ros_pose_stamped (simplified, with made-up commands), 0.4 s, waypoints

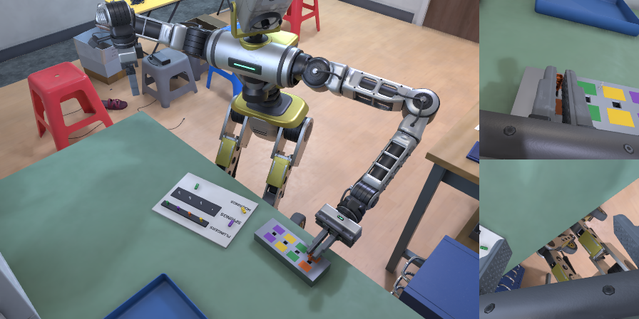R 325 -271 257, 0 0 -100, -68 -74 0, 110. L 496 408 61, 92 -29 -26, -30 -96 0, 8. Base. Camera 1056 518 879, -64 -36 -68, -49 87 -1
right_pose: {position: {x: 0.3255, y: -0.2708, z: 0.2574}, orientation: {x: 0.932, y: -0.363, z: 0.001, w: 0.001}}
right_gripper: {position: 0.1100}
left_pose: {position: {x: 0.4962, y: 0.4083, z: 0.0608}, orientation: {x: 0.784, y: -0.119, z: 0.603, w: 0.091}}
left_gripper: {position: 0.0082}
base: {forward: 0.0000, left: 0.0000, turn_left: 0.000}

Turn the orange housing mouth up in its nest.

left_pose: {position: {x: 0.4962, y: 0.4081, z: 0.0475}, orientation: {x: 0.784, y: -0.116, z: 0.603, w: 0.089}}
left_gripper: {position: 0.0071}
